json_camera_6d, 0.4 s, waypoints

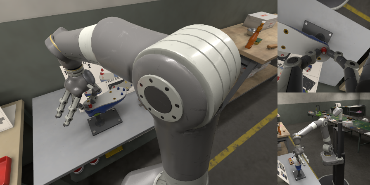R -230 47 612, -1 69 72, -63 56 -54, 15, tips 0 -20 175, 30 125 157, 0 18 178, -30 125 157. Base. Head -14 46. Camera 693, 0 -70 -72
{"arm": {"position": [-0.230, 0.047, 0.612], "rotation": [0.779, 0.455, -0.431, -0.627, 0.557, -0.545], "gripper": 0.015, "thumb": [0.000, -0.020, 0.175], "index": [0.030, 0.125, 0.157], "middle": [0.000, 0.018, 0.178], "ring": [-0.030, 0.125, 0.157]}, "base": [0.000, 0.000, 0.000], "head": [-0.245, 0.800]}

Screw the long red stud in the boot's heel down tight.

{"arm": {"position": [-0.231, 0.050, 0.614], "rotation": [0.791, 0.441, -0.425, -0.612, 0.567, -0.552], "gripper": 0.007, "thumb": [0.000, -0.017, 0.175], "index": [0.030, 0.125, 0.157], "middle": [0.000, 0.012, 0.177], "ring": [-0.030, 0.124, 0.158]}, "base": [0.000, 0.000, 0.000], "head": [-0.244, 0.800]}
